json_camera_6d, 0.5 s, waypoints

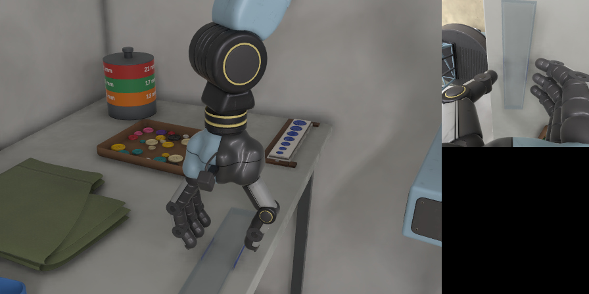R 5 132 748, -1 91 42, -94 -15 30, 66, tips 0 -46 176, 30 44 178, 0 43 178, -30 44 178. Base. Camera 479, 0 -91 -42
{"arm": {"position": [0.005, 0.132, 0.748], "rotation": [-0.333, 0.395, -0.856, -0.943, -0.152, 0.297], "gripper": 0.066, "thumb": [0.000, -0.046, 0.176], "index": [0.030, 0.044, 0.178], "middle": [0.000, 0.043, 0.178], "ring": [-0.030, 0.044, 0.178]}, "base": [0.000, 0.000, 0.000]}

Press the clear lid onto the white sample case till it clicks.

{"arm": {"position": [0.003, 0.154, 0.760], "rotation": [-0.328, 0.394, -0.858, -0.945, -0.154, 0.290], "gripper": 0.063, "thumb": [0.000, -0.044, 0.176], "index": [0.030, 0.043, 0.178], "middle": [0.000, 0.042, 0.178], "ring": [-0.030, 0.043, 0.178]}, "base": [0.000, 0.000, 0.000]}
